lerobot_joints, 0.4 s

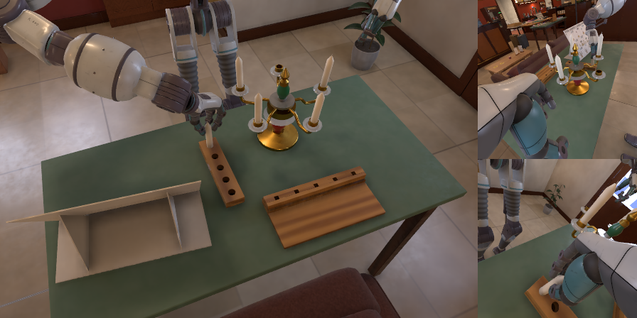R joints 80 52 -96 106 108 -56 -74, 503 -137 118, 1 0 -100, -42 91 -1, 14, tips 21 38 153, 34 69 155, 10 76 155. L joints 89 102 -99 119 122 -47 -37, 387 447 262, -22 -26 -94, -78 63 0, 40, tips 22 -16 146, 22 -99 147, 8 -54 93. Torso joints 550. Base. Camera 1267 -291 941, -58 20 -79, 32 95 0
{"right_j1.pos": 80.2, "right_j2.pos": 52.2, "right_j3.pos": -96.0, "right_j4.pos": 106.3, "right_j5.pos": 107.5, "right_j6.pos": -56.4, "right_j7.pos": -73.9, "right_grip.pos": 12, "right_thumb_x.pos": 21.3, "right_thumb_y.pos": 38.2, "right_thumb_z.pos": 153.5, "right_index_x.pos": 34.1, "right_index_y.pos": 68.8, "right_index_z.pos": 154.9, "right_middle_x.pos": 9.5, "right_middle_y.pos": 76.2, "right_middle_z.pos": 154.6, "left_j1.pos": 88.9, "left_j2.pos": 102.5, "left_j3.pos": -98.5, "left_j4.pos": 119.0, "left_j5.pos": 122.4, "left_j6.pos": -47.2, "left_j7.pos": -36.6, "left_grip.pos": 34, "left_thumb_x.pos": 21.6, "left_thumb_y.pos": -16.4, "left_thumb_z.pos": 145.6, "left_index_x.pos": 21.8, "left_index_y.pos": -99.4, "left_index_z.pos": 147.0, "left_middle_x.pos": 8.4, "left_middle_y.pos": -54.2, "left_middle_z.pos": 92.7, "t1.pos": 550.4, "forward.pos": 0.0, "left.pos": 0.0, "turn_left.pos": 0.0}

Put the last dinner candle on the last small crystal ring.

{"right_j1.pos": 80.7, "right_j2.pos": 52.6, "right_j3.pos": -95.6, "right_j4.pos": 107.0, "right_j5.pos": 107.7, "right_j6.pos": -56.9, "right_j7.pos": -73.3, "right_grip.pos": 0, "right_thumb_x.pos": 21.8, "right_thumb_y.pos": 50.9, "right_thumb_z.pos": 150.2, "right_index_x.pos": 32.5, "right_index_y.pos": 64.3, "right_index_z.pos": 152.5, "right_middle_x.pos": 8.8, "right_middle_y.pos": 70.0, "right_middle_z.pos": 151.9, "left_j1.pos": 88.9, "left_j2.pos": 102.5, "left_j3.pos": -98.5, "left_j4.pos": 119.0, "left_j5.pos": 122.4, "left_j6.pos": -47.2, "left_j7.pos": -36.6, "left_grip.pos": 34, "left_thumb_x.pos": 21.6, "left_thumb_y.pos": -16.3, "left_thumb_z.pos": 145.5, "left_index_x.pos": 22.2, "left_index_y.pos": -99.8, "left_index_z.pos": 147.8, "left_middle_x.pos": 8.4, "left_middle_y.pos": -54.2, "left_middle_z.pos": 92.8, "t1.pos": 550.5, "forward.pos": 0.0, "left.pos": 0.0, "turn_left.pos": 0.0}
